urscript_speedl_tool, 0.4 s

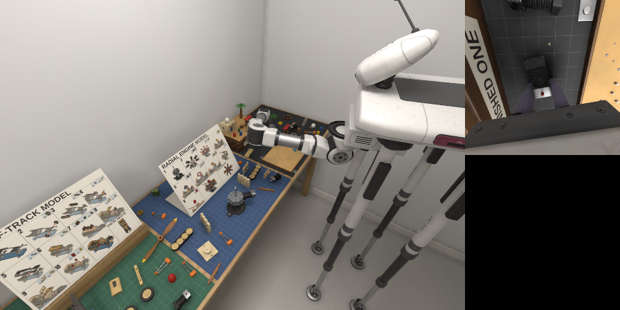R 163 948 1219, -1 100 0, 91 1 -42, 31. Base. Camera 965, -2 65 76, 100 3 0

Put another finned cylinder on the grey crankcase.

speedl(in_tool([-0.023, -0.002, -0.188, -0.02, 0.00, -0.15]), a=5)
rq_move(196)
set_base([0.000, 0.000, 0.000])
